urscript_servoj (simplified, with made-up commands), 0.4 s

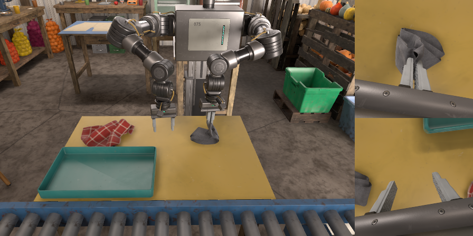R joints 100 26 -126 98 -58 5 -26, 529 -236 906, 0 0 -100, 12 -99 0, 71. L joints 92 -3 -108 85 -70 4 5, 496 -17 919, 0 -3 -100, 12 -99 3, 5. Torso joints 783. Base. Camera 1460 -195 1572, -84 2 -55, 2 100 1
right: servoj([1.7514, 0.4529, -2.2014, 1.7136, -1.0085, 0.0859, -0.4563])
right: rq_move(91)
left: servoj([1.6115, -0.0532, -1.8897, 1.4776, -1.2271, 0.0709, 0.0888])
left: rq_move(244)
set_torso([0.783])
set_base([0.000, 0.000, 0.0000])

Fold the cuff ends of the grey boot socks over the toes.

right: servoj([1.7519, 0.4527, -2.2019, 1.7141, -1.0079, 0.0857, -0.4554])
left: servoj([1.5301, -0.2245, -1.9526, 1.2209, -1.1990, 0.0890, 0.0221])
left: rq_move(245)
set_base([0.000, 0.000, -0.0002])
